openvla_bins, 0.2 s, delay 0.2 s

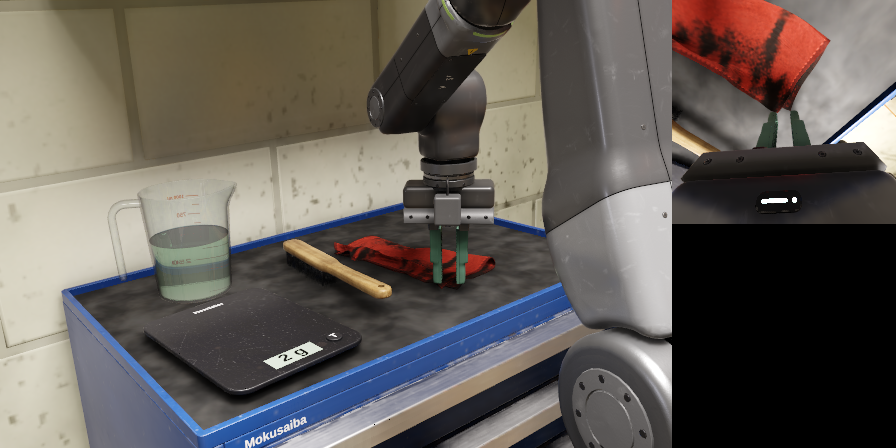R 148 64 873, 5 96 28, 98 1 -21, 18. Camera 343, -6 -96 -28

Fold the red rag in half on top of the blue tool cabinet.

128 131 129 128 128 128 21
